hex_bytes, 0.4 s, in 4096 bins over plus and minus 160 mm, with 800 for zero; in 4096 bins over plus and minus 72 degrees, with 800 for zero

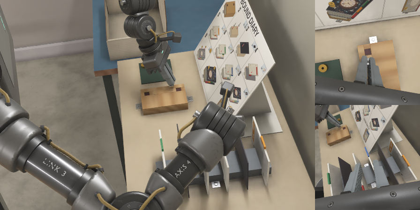R 69 893 852, 6 70 71, 100 0 -8, 25. L -52 1034 1194, 36 92 -11, -28 0 -96, 4. Base. Camera 1100, -6 69 72, 100 9 0

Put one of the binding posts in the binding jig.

800800800800800800C5F8B87FD88E800800800FFF800800800
